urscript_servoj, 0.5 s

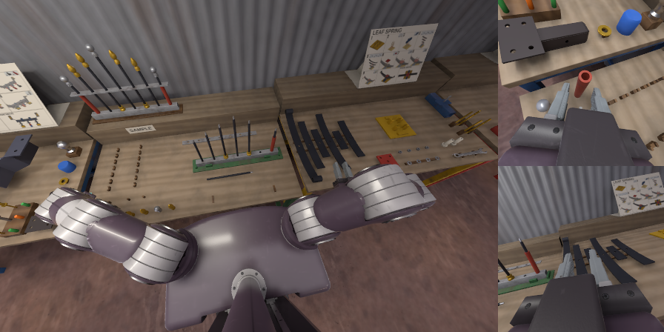R joints 88 37 75 66 -79 -90 1, 292 -494 236, 99 -15 0, -15 -99 1, 32. L joints 58 76 23 47 2 -14 -2, 407 740 98, 39 63 -67, 85 -53 0, 43. Torso joints 769. Base. Camera 5 -12 907, 48 -9 -87, -19 -98 0
servoj([1.5289, 0.6514, 1.3164, 1.1473, -1.3751, -1.5661, 0.0198]) # right
rq_move(168) # right
servoj([1.0058, 1.3192, 0.4057, 0.8222, 0.0366, -0.2418, -0.0269]) # left
rq_move(138) # left
set_torso([0.769])
set_base([0.000, 0.000, 0.0000])

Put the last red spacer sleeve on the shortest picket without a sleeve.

servoj([1.0062, 1.5385, 0.2617, 0.6275, 0.0672, -0.1255, -0.0585]) # left
